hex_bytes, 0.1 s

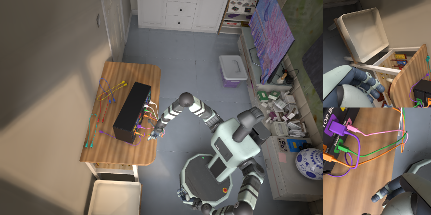R -9 1503 699, -62 57 -54, 35 81 46, 13, tips 13 21 104, 13 58 105, 5 36 62, -8 34 55. L 206 1470 325, -52 -8 85, 46 -86 20, 24, tips 12 -21 104, 18 -58 106, 3 -57 105, -10 -58 102. Base. Camera 1658, 5 83 55, 100 -5 0

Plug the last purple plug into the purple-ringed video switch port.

80C804810800800800D538008008008008008008008008008008008008097F280A800800800B538008008008008008008008008008008008008E975A854
